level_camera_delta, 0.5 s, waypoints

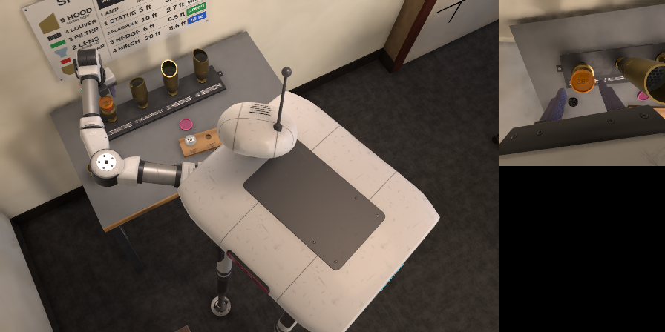R -433 1553 947, 0 100 0, 81 0 59, 60. Base. Camera 1719, 4 91 41, 100 -5 0

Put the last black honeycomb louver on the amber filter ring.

R514510399503409504497 B500500500
